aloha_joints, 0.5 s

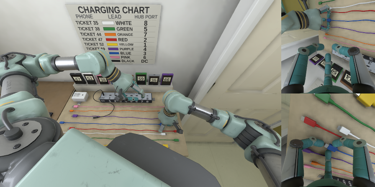R joints 63 9 -87 103 102 -116 17, 389 34 -1, 0 0 -100, -39 92 0, 25, tips 0 -21 132, 18 10 132, -18 11 132. L joints 72 73 -74 137 104 -65 47, 388 195 181, 26 -55 -79, -75 40 -53, 26, tips 0 21 147, 18 -11 146, -18 -11 146. Torso joints 486. Base. Head 27 50. Camera 95 37 597, 57 29 -77, 45 -89 0
[1.255, 1.276, -1.286, 2.397, 1.815, -1.132, 0.816, 0.18, 0.000, 0.021, 0.147, 0.018, -0.011, 0.146, -0.018, -0.011, 0.146, 1.104, 0.164, -1.512, 1.802, 1.788, -2.026, 0.305, 0.18, 0.000, -0.021, 0.132, 0.018, 0.010, 0.132, -0.018, 0.011, 0.132, 0.486, 0.000, 0.000, 0.000, 0.469, 0.873]

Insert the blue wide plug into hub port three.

[1.255, 1.276, -1.286, 2.397, 1.815, -1.132, 0.818, 0.18, 0.000, 0.021, 0.147, 0.018, -0.011, 0.147, -0.018, -0.011, 0.147, 1.103, 0.164, -1.512, 1.801, 1.788, -2.026, 0.304, 0.09, 0.000, -0.015, 0.132, 0.014, 0.008, 0.133, -0.013, 0.008, 0.133, 0.486, 0.000, 0.000, -0.001, 0.468, 0.873]
